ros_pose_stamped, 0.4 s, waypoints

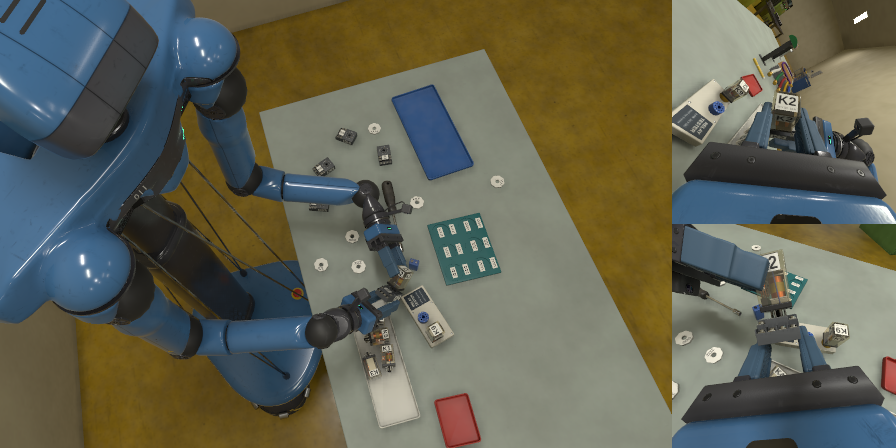R 480 30 955, 51 66 -56, 85 -47 22, 39. L 489 98 998, 62 -78 -9, -45 -45 78, 34. Base. Camera 588 -339 2294, -20 36 -91, 95 31 -9
right_pose: {position: {x: 0.4796, y: 0.0303, z: 0.9547}, orientation: {x: -0.732, y: -0.493, z: -0.445, w: 0.147}}
right_gripper: {position: 0.0388}
left_pose: {position: {x: 0.4887, y: 0.0983, z: 0.9977}, orientation: {x: 0.740, y: -0.003, z: 0.419, w: 0.526}}
left_gripper: {position: 0.0340}
base: {forward: 0.0000, left: 0.0000, turn_left: 0.000}

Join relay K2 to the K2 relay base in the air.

right_pose: {position: {x: 0.4879, y: 0.0426, z: 0.9693}, orientation: {x: -0.723, y: -0.492, z: -0.461, w: 0.151}}
right_gripper: {position: 0.0292}
left_pose: {position: {x: 0.4785, y: 0.0858, z: 0.9861}, orientation: {x: 0.747, y: -0.009, z: 0.400, w: 0.531}}
left_gripper: {position: 0.0240}
base: {forward: 0.0000, left: 0.0001, turn_left: 0.000}
